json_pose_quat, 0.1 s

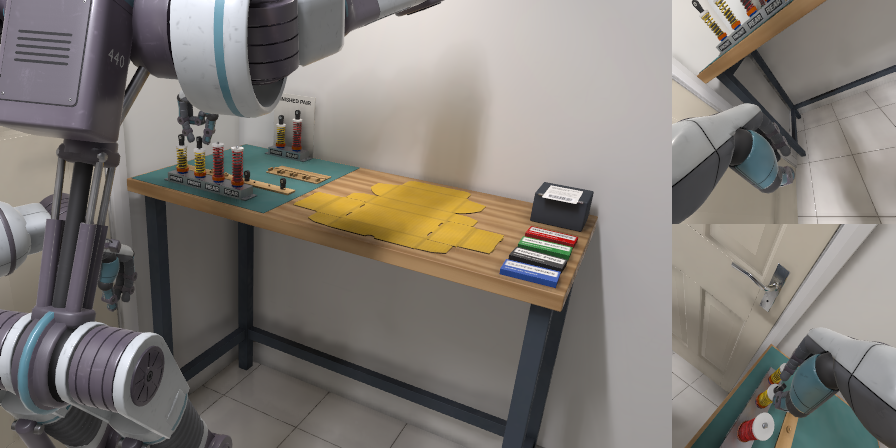R 611 117 984, 0 0 -100, 19 98 0, 10, tips 22 36 154, 24 80 155, 8 54 93. L 274 170 689, 0 0 -100, -100 0 0, 20, tips 22 -38 153, 30 -78 154, 6 -78 154. Base. Camera -753 -479 1333, 92 16 -36, 19 -98 6
{"right": {"position": [0.611, 0.117, 0.984], "rotation": [0.003, 0.095, 0.996, -0.002], "gripper": 0.010, "thumb": [0.022, 0.036, 0.154], "index": [0.024, 0.080, 0.155], "middle": [0.008, 0.054, 0.093]}, "left": {"position": [0.274, 0.170, 0.689], "rotation": [0.001, -0.708, 0.706, -0.001], "gripper": 0.020, "thumb": [0.022, -0.038, 0.153], "index": [0.030, -0.078, 0.154], "middle": [0.006, -0.078, 0.154]}, "base": [0.000, 0.000, 0.000]}

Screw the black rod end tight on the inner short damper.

{"right": {"position": [0.610, 0.117, 0.981], "rotation": [-0.001, -0.031, 1.000, -0.001], "index": [0.023, 0.080, 0.155]}, "left": {"position": [0.274, 0.169, 0.688], "rotation": [0.001, -0.708, 0.706, 0.000], "index": [0.030, -0.078, 0.155], "middle": [0.006, -0.079, 0.154]}}
